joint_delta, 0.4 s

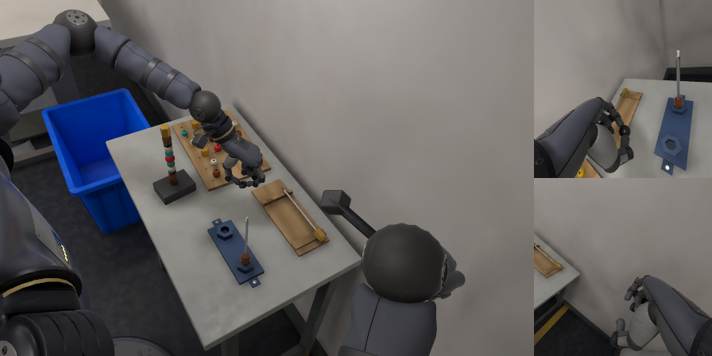R joints 132 82 -106 113 -94 79 -148, 478 -391 386, 0 0 -100, 100 0 0, 21, tips 16 22 106, 17 73 107, 6 44 74, -10 40 66, -22 39 59. L joints 96 36 -116 96 97 -30 9, 547 64 136, -13 -11 -99, -66 76 0, 8, tips 18 -30 107, 18 -62 108, 6 -45 64, -10 -42 58, -22 -41 52. Torso joints 726. Base. Camera 143 -465 895, 45 50 -74, 78 -62 6

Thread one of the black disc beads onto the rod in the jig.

R500500500500500500500499t500501500i501500500m500500499r500500499l501499500 L586428490594391489744492t500498497i501504499m500500500r500500500l501501500
